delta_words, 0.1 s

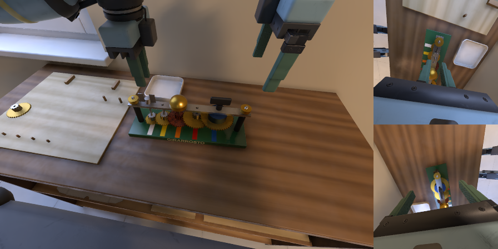R 154 168 276, 0 100 0, -12 0 -99, 110. L -102 210 301, 1 100 1, 12 -1 99, 24. Base. Head 9 52. Camera 1195, 0 79 61, 100 0 0

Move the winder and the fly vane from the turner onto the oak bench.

R left 4 down 2 tipaway 0 L right 0 B500500500 E499500
